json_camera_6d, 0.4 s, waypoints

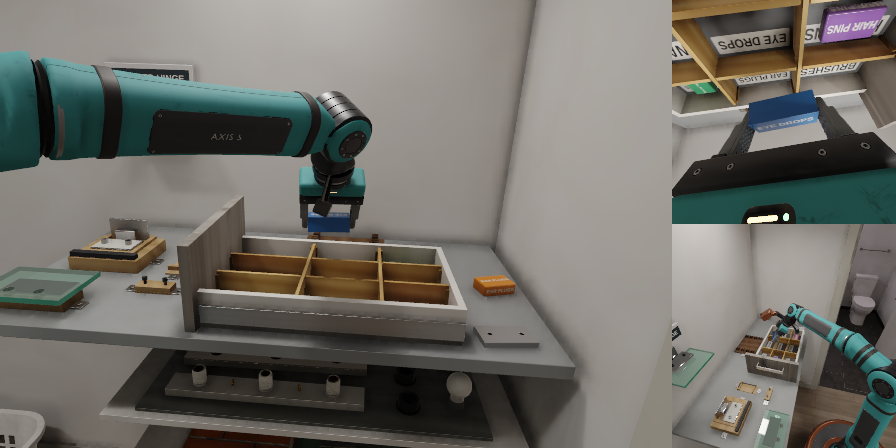R -14 -6 812, -7 62 78, -100 -1 -8, 79. Base. Camera 398, 3 -95 -32
{"arm": {"position": [-0.014, -0.006, 0.812], "rotation": [0.036, 0.785, -0.618, -0.997, -0.014, -0.077], "gripper": 0.079}, "base": [0.000, 0.000, 0.000]}

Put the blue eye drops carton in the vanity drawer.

{"arm": {"position": [0.016, 0.054, 0.792], "rotation": [-0.077, 0.777, -0.625, -0.997, -0.052, 0.058], "gripper": 0.078}, "base": [0.000, 0.000, 0.000]}
